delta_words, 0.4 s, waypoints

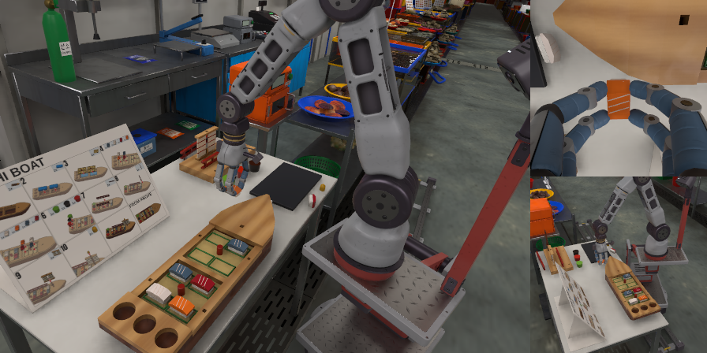R -44 565 855, 1 100 0, -47 1 -88, 21, tips 18 -18 146, 18 19 146, -18 18 146, -18 -18 146. Base. Camera 1507, 5 52 85, 100 -10 0

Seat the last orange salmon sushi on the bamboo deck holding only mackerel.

R left 38 up 6 near 144 tipaway 0 close 15t500505498i500491497m500492497r500507498 B500500500
